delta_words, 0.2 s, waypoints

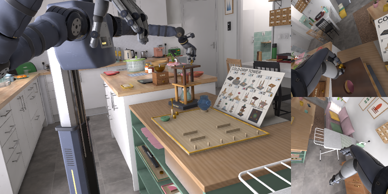R -60 -3 524, 0 100 0, 97 0 -25, 96, tips 15 -12 123, 21 106 124, 4 106 125, -13 107 122, -28 104 102. L 313 179 1681, -4 100 -2, -79 -5 -61, 7, tips 15 -32 124, 15 -63 126, 7 -45 65, -10 -42 59, -22 -41 53. Base. Camera 496, -2 24 97, 100 9 0

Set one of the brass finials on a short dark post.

R right 0 L down 8 away 1 tipaway 0 close 7t500494499i501506499m500500498r500500500l500500500 B500500500
